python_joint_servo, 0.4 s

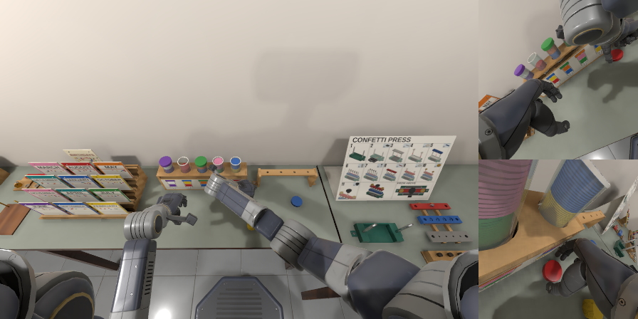R joints -30 36 -24 38 -22 -85 112, 500 -13 825, 0 -1 -100, 51 -86 0, 58, tips 15 10 124, 24 83 125, 6 83 125, -10 40 66, -22 39 60. L joints 4 -19 1 117 3 -61 -5, 372 214 933, 0 0 -100, -100 -1 0, 50, tips 15 -14 125, 24 -79 125, 6 -79 126, -10 -40 66, -21 -39 59. Torso joints 734. Base. Head 0 52. Camera 108 1 1588, 61 0 -79, 0 -100 0
right.servo_j([-0.529, 0.635, -0.411, 0.668, -0.378, -1.482, 1.949])
right.gripper.move(0.058)
right.move_thumb(0.015, 0.010, 0.124)
right.move_index(0.024, 0.083, 0.125)
right.move_middle(0.006, 0.083, 0.125)
right.move_ring(-0.010, 0.040, 0.066)
right.move_little(-0.022, 0.039, 0.060)
left.servo_j([0.062, -0.334, 0.025, 2.046, 0.059, -1.065, -0.084])
left.gripper.move(0.050)
left.move_thumb(0.015, -0.014, 0.125)
left.move_index(0.024, -0.079, 0.125)
left.move_middle(0.006, -0.079, 0.126)
left.move_ring(-0.010, -0.040, 0.066)
left.move_little(-0.021, -0.039, 0.059)
torso.move(0.734)
base.move(0.000, 0.000, 0.000)
head.move(0.001, 0.908)

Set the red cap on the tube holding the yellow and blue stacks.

right.servo_j([-0.540, 0.643, -0.409, 0.620, -0.376, -1.447, 1.971])
right.gripper.move(0.044)
right.move_thumb(0.015, 0.017, 0.124)
right.move_index(0.024, 0.075, 0.125)
right.move_middle(0.006, 0.076, 0.125)
right.move_little(-0.021, 0.039, 0.059)
left.move_ring(-0.010, -0.040, 0.065)
left.move_little(-0.021, -0.039, 0.060)
head.move(0.000, 0.906)
